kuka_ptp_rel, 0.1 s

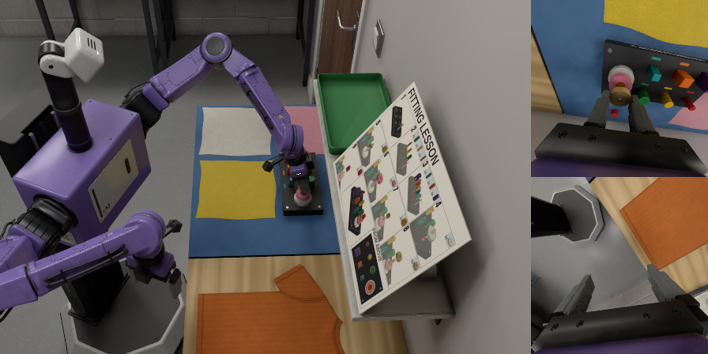R joints 152 58 52 120 88 111 -74, 390 -230 251, -1 0 -100, 100 0 -1, 94. L joints 135 44 32 98 -58 -68 82, 575 321 104, 25 12 -96, -42 91 0, 35. Torso joints 655. Base. Camera 852 -734 1367, -24 61 -75, 93 38 2

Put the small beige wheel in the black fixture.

L: PTP_REL {A1 -0.26, A2 0.03, A3 0.00, A4 0.03, A5 -0.31, A6 0.24, A7 0.08}
L: GRIP(24.7)
